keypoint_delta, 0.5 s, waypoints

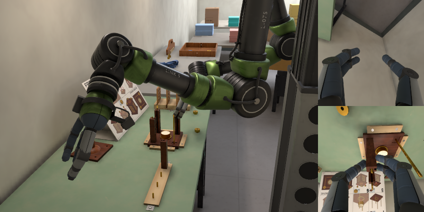R 69 544 1239, -39 92 5, -16 -1 -99, 18, tips 0 -18 145, 12 19 146, -12 17 147. L -181 329 516, -44 87 -22, 30 -9 -95, 52, tips 0 35 146, 12 -34 147, -12 -34 147. Base. Camera 1441, -1 38 93, 100 3 0

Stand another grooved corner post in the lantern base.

R500468501503500518497500480t500490500i500509500m500511500 L542466598471496538528507490t500484496i500514498m500514498 B500500500
